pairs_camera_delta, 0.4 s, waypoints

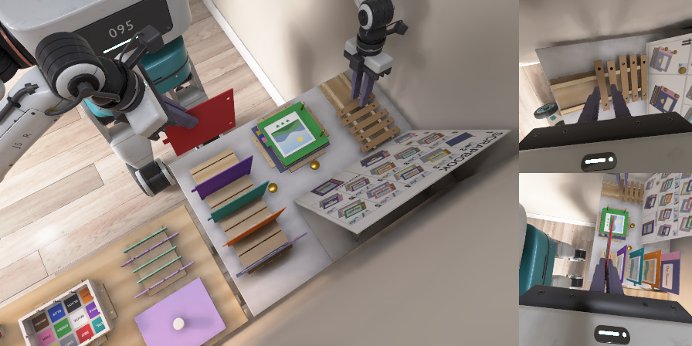R -138 -105 628, 34 9 94, 52 81 -26, 5. L 294 -220 946, 11 55 82, 50 69 -53, 26. Base. Camera 859, 4 -33 -94

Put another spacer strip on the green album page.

R: position x=+0 y=-1 z=-3 rotation rx=+0.0 ry=+0.1 rz=+0.0 grip=-5 | L: position x=-2 y=+3 z=+7 rotation rx=+0.1 ry=-0.1 rz=+0.0 | base forward=+0 left=+0 turn_left=+0.0
